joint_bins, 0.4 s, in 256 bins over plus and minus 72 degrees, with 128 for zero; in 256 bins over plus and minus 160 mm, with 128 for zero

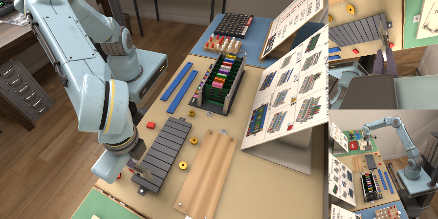R joints 72 41 39 82 -49 79 -51, 436 -431 171, 0 1 -100, -2 -100 -1, 7. Torso joints 459. Base. Camera 629 -546 567, -37 53 -76, 88 46 -11

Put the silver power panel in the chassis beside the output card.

125 119 129 129 131 135 127 0 128 128 128 128
